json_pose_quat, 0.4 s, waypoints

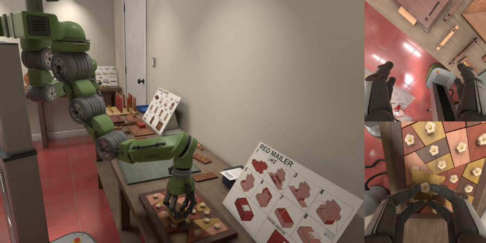R 225 -657 73, 0 1 -100, 96 -27 0, 16, tips 19 -16 146, 18 17 146, -18 10 144, -18 -10 144. L 459 461 210, 0 0 -100, 34 -94 0, 126, tips 18 74 147, 18 -74 147, -18 -74 147, -18 74 147. Base. Camera -303 -1172 640, 68 67 -30, 71 -70 4
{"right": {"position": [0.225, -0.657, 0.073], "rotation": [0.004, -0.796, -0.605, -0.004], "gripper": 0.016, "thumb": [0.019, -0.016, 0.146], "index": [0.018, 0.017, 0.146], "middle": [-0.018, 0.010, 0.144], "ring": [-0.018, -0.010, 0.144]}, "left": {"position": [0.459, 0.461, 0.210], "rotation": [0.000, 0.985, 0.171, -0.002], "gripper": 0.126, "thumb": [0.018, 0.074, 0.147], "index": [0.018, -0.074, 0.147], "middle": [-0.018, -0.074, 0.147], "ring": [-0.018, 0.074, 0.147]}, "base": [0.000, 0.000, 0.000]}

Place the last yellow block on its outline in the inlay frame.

{"right": {"position": [0.178, -0.717, 0.065], "rotation": [-0.001, -0.806, -0.592, -0.001], "gripper": 0.002, "thumb": [0.019, -0.012, 0.145], "index": [0.018, 0.010, 0.144], "middle": [-0.018, 0.011, 0.144]}, "left": {"rotation": [0.000, 0.986, 0.168, 0.001]}}
